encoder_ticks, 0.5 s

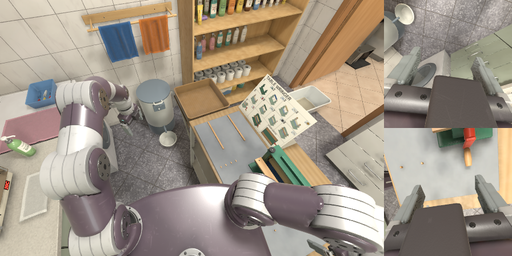R joints 124 52 20 87 24 40 -157, -88 -516 1037, 37 9 -93, 21 -98 -1, 92. L joints 0 37 29 71 0 43 -119, 528 188 1130, 1 0 -100, -88 48 -1, 94. Torso joints 946. Base. Camera 10 -15 1810, 55 -10 -83, -18 -98 0
3456,2634,2279,3041,2318,2503,263,92,2048,2473,2377,2852,2046,2532,697,94,946,0,0,2048

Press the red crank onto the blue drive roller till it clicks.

done
